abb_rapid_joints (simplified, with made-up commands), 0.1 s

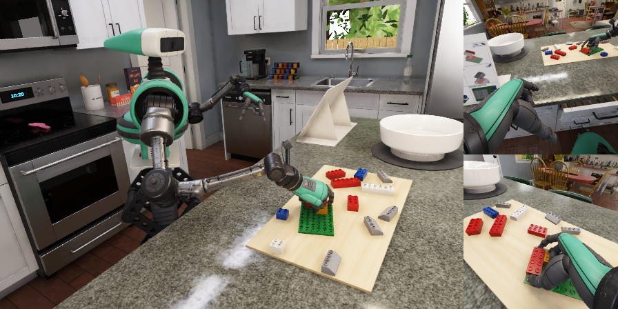R joints -9 50 28 98 65 -59 26, 470 -495 952, 25 44 -86, 87 -49 0, 41, tips 17 11 124, 23 88 126, 6 45 63, -10 43 56, -22 42 51. L joints 35 42 -19 119 79 -82 23, 422 95 1076, -26 -42 -87, -84 55 -1, 72, tips 15 12 123, 16 -106 124, 6 -43 75, -10 -40 67, -21 -39 59. Torso joints 312. Base. Camera 90 -1308 1468, 15 92 -36, 98 -18 -7
T_ROB_R: MoveAbsJ [-9.5,49.8,27.9,97.7,65.3,-59.1,26.1], v10, fine, tool0;
T_ROB_R: g_MoveTo 40.7;
T_ROB_R: Set_thumb [16.6,10.9,124.4];
T_ROB_R: Set_index [23.2,88.0,125.7];
T_ROB_R: Set_middle [6.5,45.0,62.6];
T_ROB_R: Set_ring [-9.9,43.0,55.7];
T_ROB_R: Set_little [-21.9,42.0,51.1];
T_ROB_L: MoveAbsJ [35.5,42.1,-19.4,119.0,78.7,-81.7,22.8], v10, fine, tool0;
T_ROB_L: g_MoveTo 71.8;
T_ROB_L: Set_thumb [15.1,12.3,123.0];
T_ROB_L: Set_index [15.5,-105.5,123.8];
T_ROB_L: Set_middle [5.9,-43.5,74.8];
T_ROB_L: Set_ring [-9.8,-39.6,66.6];
T_ROB_L: Set_little [-20.9,-38.5,59.3];
Set_torso [312.1];
Set_base [0.0,0.0,0.0];

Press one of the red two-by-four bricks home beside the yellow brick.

T_ROB_R: g_MoveTo 49.7;
T_ROB_R: Set_thumb [15.6,0.9,124.4];
T_ROB_R: Set_index [20.2,96.1,125.7];
T_ROB_R: Set_middle [6.5,44.1,66.6];
T_ROB_R: Set_ring [-9.9,42.0,59.7];
T_ROB_R: Set_little [-20.9,40.0,53.1];
T_ROB_L: Set_thumb [15.0,12.0,123.1];
T_ROB_L: Set_index [15.7,-105.7,124.2];
T_ROB_L: Set_middle [5.8,-43.5,74.7];
T_ROB_L: Set_ring [-9.8,-39.7,66.3];
T_ROB_L: Set_little [-21.5,-38.4,59.8];
Set_base [0.1,0.0,0.0];
